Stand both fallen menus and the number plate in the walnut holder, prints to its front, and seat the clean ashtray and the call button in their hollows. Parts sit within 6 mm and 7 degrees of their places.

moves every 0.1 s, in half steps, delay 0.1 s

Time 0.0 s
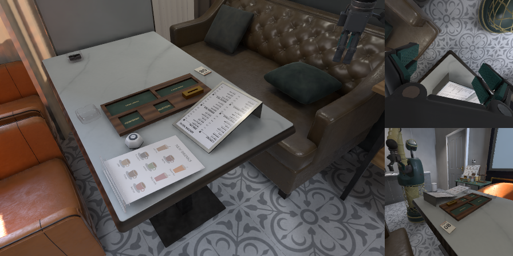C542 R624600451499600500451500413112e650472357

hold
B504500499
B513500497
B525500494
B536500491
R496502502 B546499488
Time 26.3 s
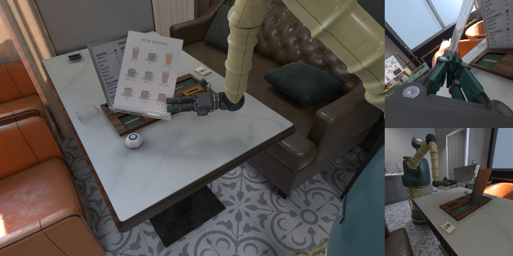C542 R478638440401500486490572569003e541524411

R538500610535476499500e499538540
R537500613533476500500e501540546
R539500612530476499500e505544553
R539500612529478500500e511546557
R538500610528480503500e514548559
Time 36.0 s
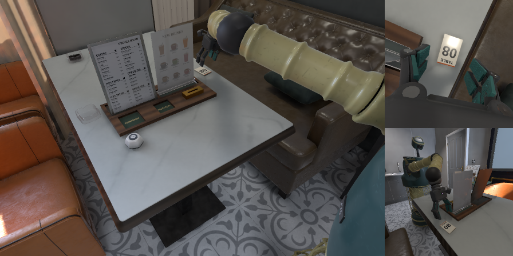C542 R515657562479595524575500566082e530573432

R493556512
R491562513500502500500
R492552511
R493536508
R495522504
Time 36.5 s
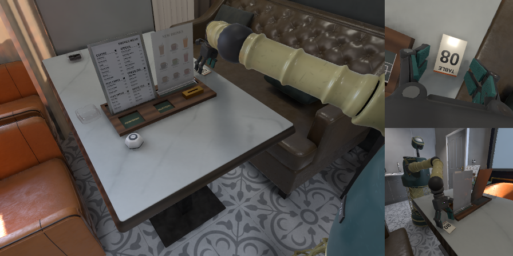C542 R512671565480595523576500565082e531583436

hold
R500500500500500500500
R499496498500500500460
R501498497500500500460
R499498498500500500460
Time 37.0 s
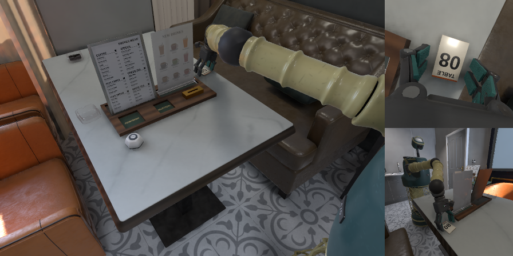C542 R512674566480595523576500565082e532585437

R500500500500500500469
hold
hold
hold
hold
R502474499494504501500
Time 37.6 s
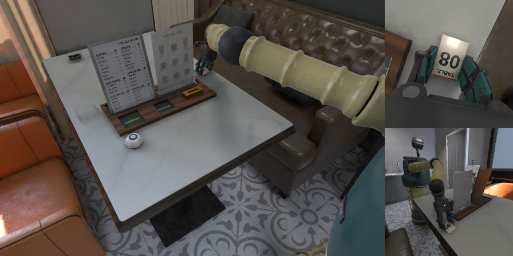C542 R512673566480595523576500565055e532585437

R503440496483510501500
R506408489463522506500
R511400473444532513500
R529422453437536516500
R539448438437536521500
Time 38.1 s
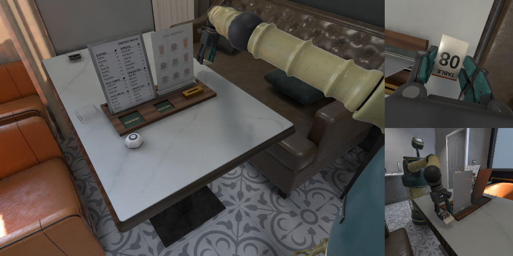C542 R513657563478597502585518550055e540577445

R540466430437538525500
R539478431438540527500
R537486437440542528500
R534488440444544531500
R530486442448546531500
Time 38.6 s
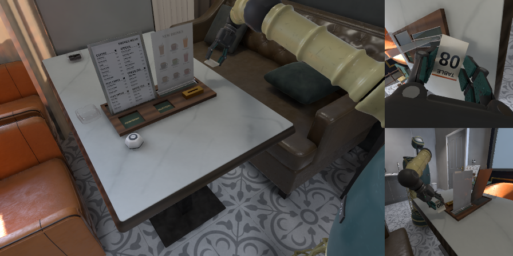C542 R524649546450578463585553496055e552565453

R526484442453548531500
R519484442454552530500
R513484443456554529500
R505484445460556528500
R498486444463560524500
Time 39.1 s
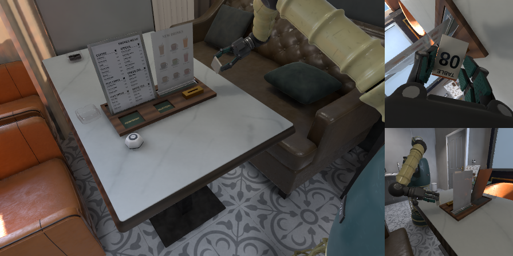C542 R530645529412538473546557432055e562549454

R487486444463562520500
R479484446464562517500
R469486448466562512500
R462488452464562508500
R452488454464564503500
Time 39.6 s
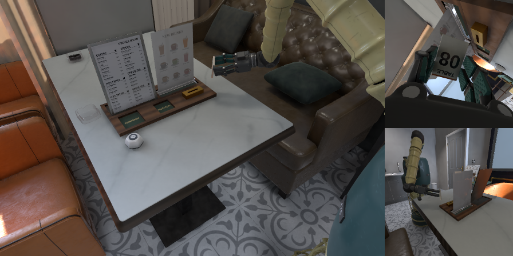C542 R524642515404521520487531406055e567529444

R446486455462564500500
R440488453461562496500
R434492453458562495500
R427512466456560492500
R424534484456556490500
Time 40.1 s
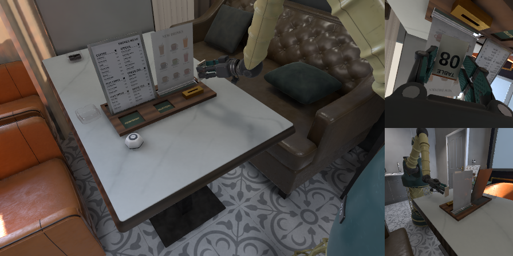C542 R511640504426535558439500421055e560511420

R440550508463542491500
R463552524473528495500
R484532523486514498500
hold
hold
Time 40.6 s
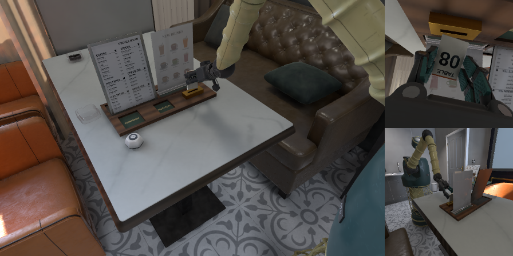C542 R498651506451557565415485449055e549514411

hold
hold
hold
R499500503
R499500503
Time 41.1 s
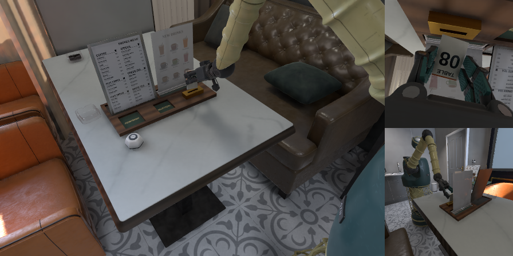C542 R498651506451557565415485449055e549514411

hold
hold
hold
R502508499503500501500
R503516501504500500500
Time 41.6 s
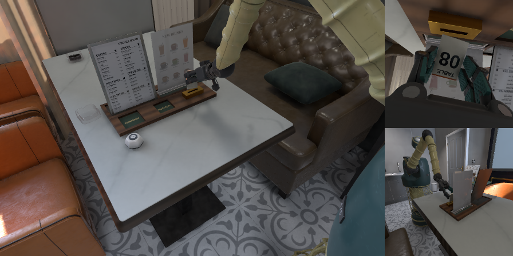C542 R498651506450557566415485449055e549515411

R503518501504500500500
R500510500
R498506501
hold
R498506501504500503500
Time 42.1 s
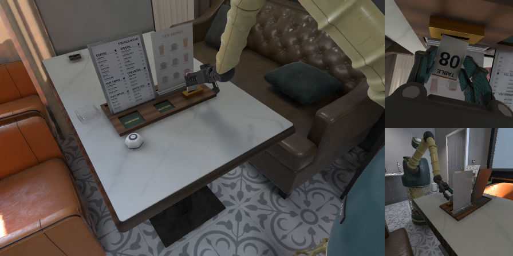C542 R498654507450555567415486449055e546518412

R502502499510500507500
R505504497519498509500
R506506495524498509500
R505506491527498505500
R504506489529500500500
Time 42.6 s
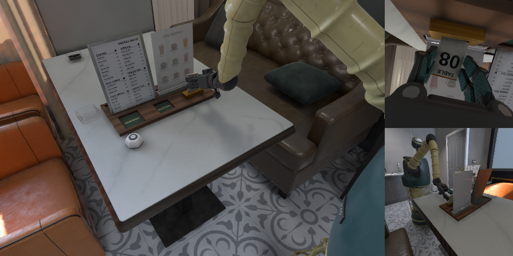C542 R499655505447545572417488446055e540523409

R501508488527500496500e436558448
R499510489524500495500
R498510492516500497500
R500510496
R500512500
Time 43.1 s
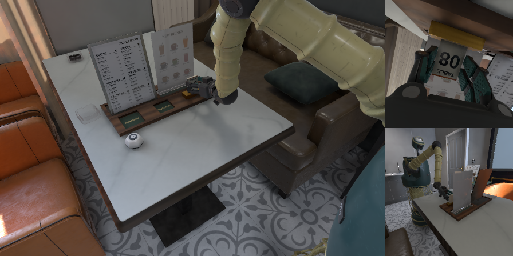C542 R499658503447530579417501444055e527536399

R500512500
hold
hold
R500502500499500498521
hold
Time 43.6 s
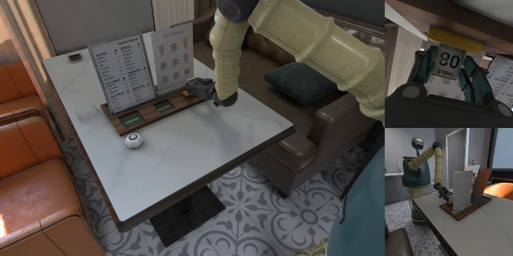C542 R499660503447529580417501444055e525538399

hold
hold
R502496495
R515490475
R528482456496502500536
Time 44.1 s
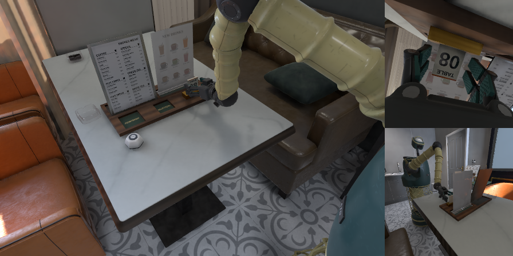C542 R499660502447529579417501444076e525538399

R534476445475506498500
R532474445452510496500
R525472453439514493500
R517472461436518490500
R509468463437520488500
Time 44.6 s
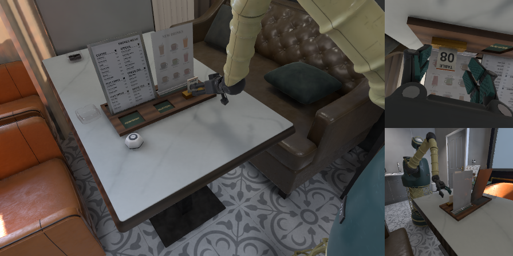C542 R507654489453553571413488452076e541515398

R506462462438522485500
R506460462447520485500
R504460465459516488500
R501476479475510494500
hold
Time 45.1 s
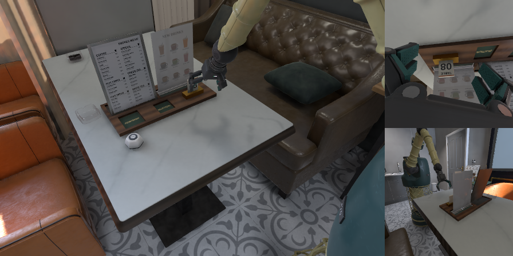C542 R509645479472586543405480477112e564496399

R500500500
R498500501499500498500
R499498498
hold
hold
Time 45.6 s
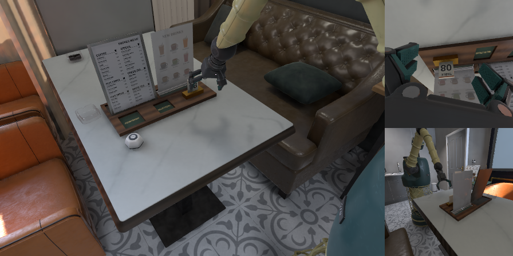C542 R509644478474588539404481480112e565495399

hold
B503500503
B511500515
B523501531
R491504500 B535501546
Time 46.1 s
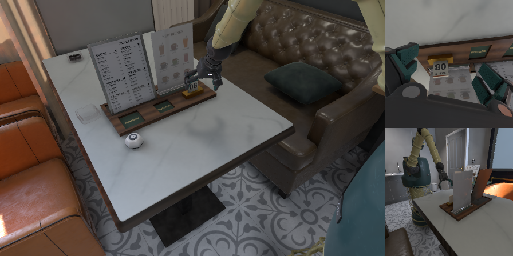C542 R501643476472588538405480476112e562495400

R490504498 B544502556
R496500497 B549503564
R498498496 B550503565
B547503560
B541502552
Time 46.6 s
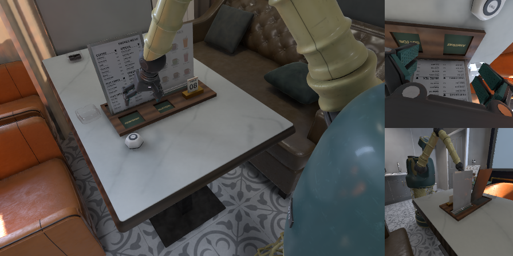C542 R446644456466588532411481458112e519495393

B531501538
R505496502 B518501522
hold
R508496503
hold
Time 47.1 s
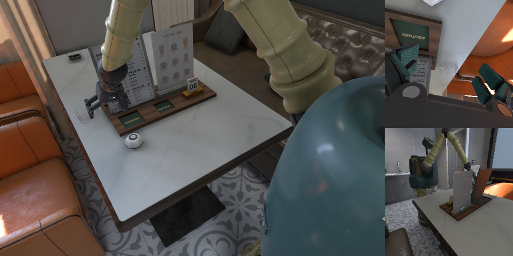C542 R416644440462588528417481447112e496495385

hold
hold
hold
R474508516489518501500 B500500500
R444520537478538499500
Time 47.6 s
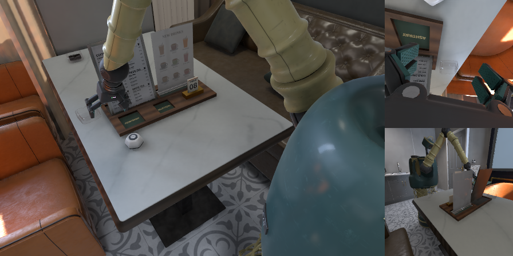C542 R416644440462588528417481447112e496495386

R418532556469558495500
R406532568462574494500
R405530571462582494500
R413530574465586492500
R424528573470586488500
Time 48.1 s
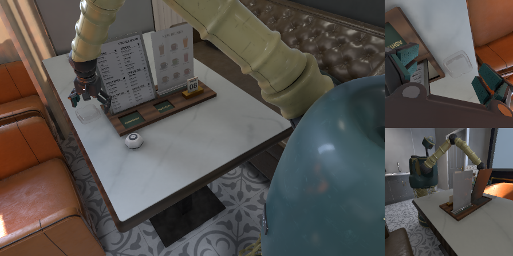C542 R395651456479596516403478509112e476516389

R435522568474584486500
R453514555481574487500
R470510540486556489500
R486504522493530494500
hold
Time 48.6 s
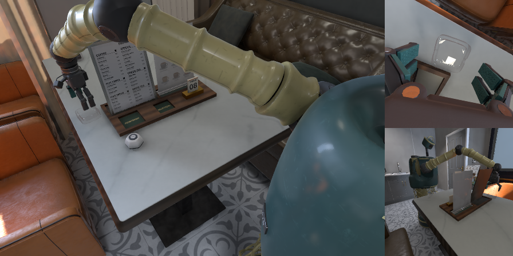C542 R379657473500600500435500576112e459547398

hold
hold
hold
hold
R500524500
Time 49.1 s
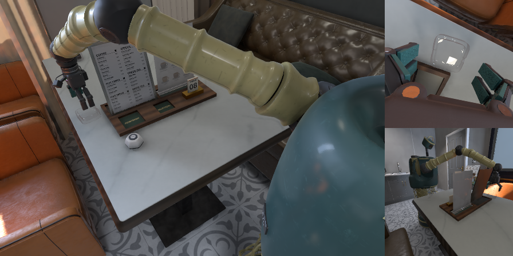C542 R379657473500600500436500577112e458548399

R500548500
R501562502
R501560502
R502546499
R502530499
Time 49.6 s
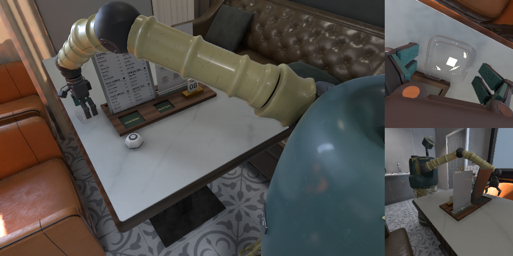C542 R379670473500600500436500577112e456555401

R502514499
hold
hold
R500498500500500500460
hold
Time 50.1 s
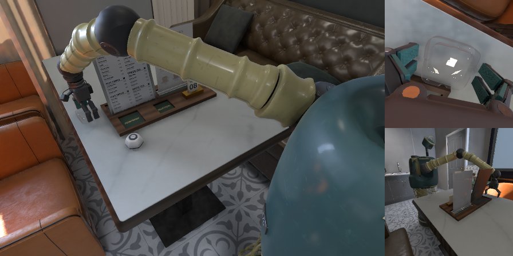C542 R379673473500600500436500577112e455557401

hold
hold
hold
R499500498
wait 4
R501500497
hold
hold
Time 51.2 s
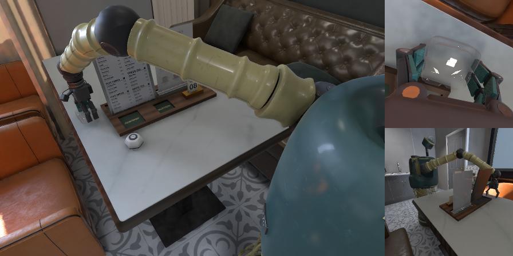C542 R379673473500600500436500577088e455557401

R501470497500496500500
R501436497501490502500
R507404488503480501500
R518392472503468501500
R534414445503460501500
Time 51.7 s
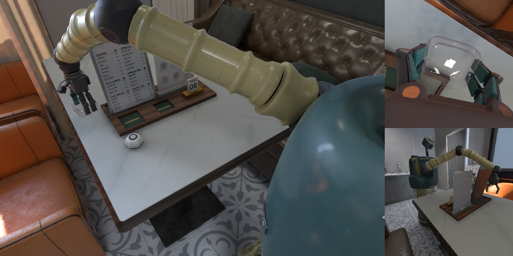C542 R379662472499600501430499571088e458548399

R551444421503454501500
R563468407504448500500
R569478402506442499500
R580486412505438497500
R590492427505436497500
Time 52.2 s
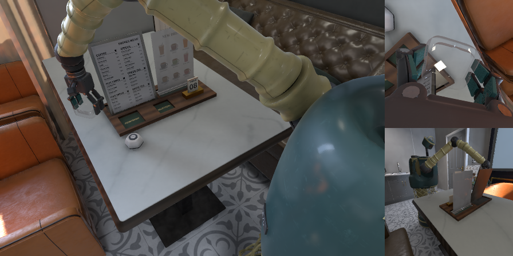C542 R396648449496600505404495526088e470522385

R601500462505436497500
R608506496505438496500
R607512532505444496500
R598520554505450497500
R571538568505456497500
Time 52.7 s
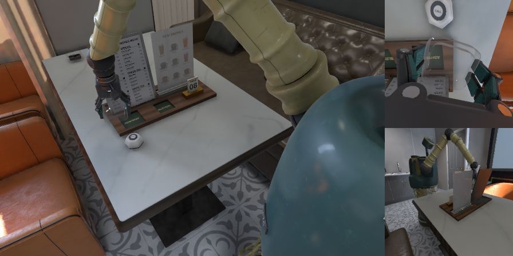C542 R423650447494599509405497469088e488503391

R544556570505462496500
R510562559503474496500
R489554543502484499500
R488528521503492501500
hold
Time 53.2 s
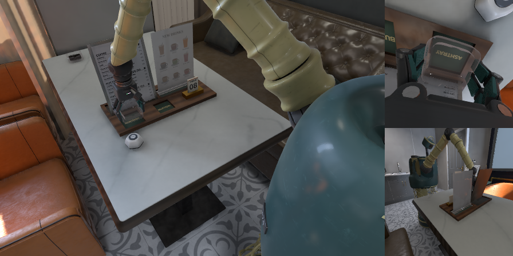C542 R429665462494599509417500445088e489509412

hold
hold
R498508501499500498500
R498518501498498496500
R500520500
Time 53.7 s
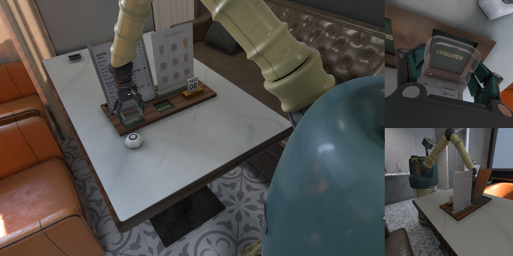C542 R429666462494599510417500444088e488511413

R501516497
R504508494497500499500
R506504493495500498500
R501506497488500493500
R498510501482500489500
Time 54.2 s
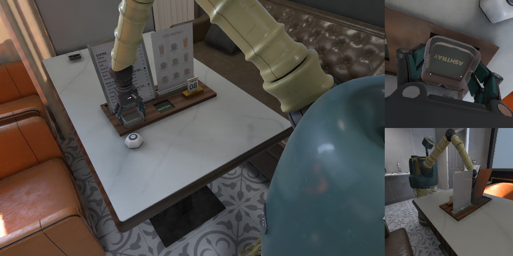C542 R430670462496600506417500444088e487514415

R499510503487500491500
hold
R499498498
R499498498
R499500498500500500520
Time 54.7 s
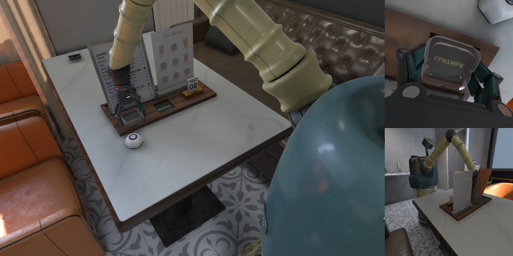C542 R429671462501600499417500444088e487517421

hold
hold
hold
hold
hold
R500466500
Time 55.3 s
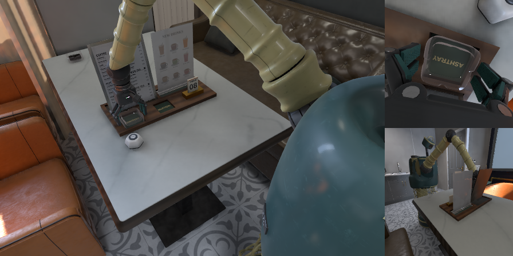C542 R429671462501600499417500444108e486517421

R500434496497500499484
R506418466494498496500
R515426433489498492500
R520456405487498491500
R523488388487496491500
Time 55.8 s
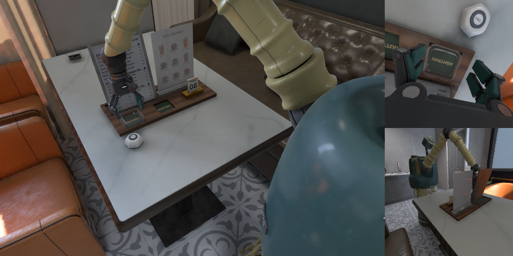C542 R431656455504600494418500443092e493507415

R523504397487498491500
R517504419490500493500
R510502456
R504500485
hold
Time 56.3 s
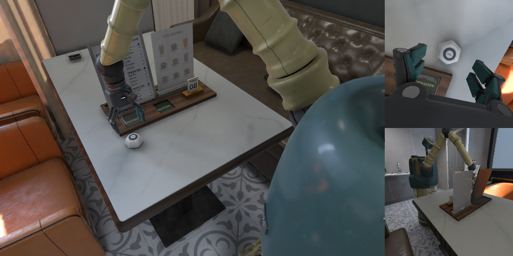C542 R435655432510599486419500442092e495503407

hold
R502526495499496498500
R505550491499492498500
R504560489500490500500
R507556490500492500500
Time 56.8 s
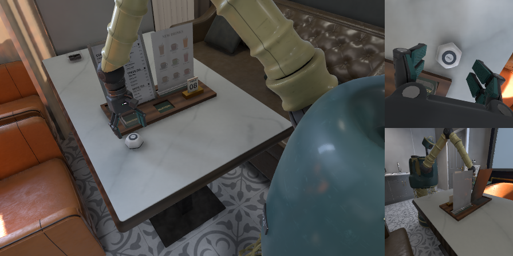C542 R436662431511598486421500439092e492506409

R507544490
R504532494
R501516497
R502504499
hold
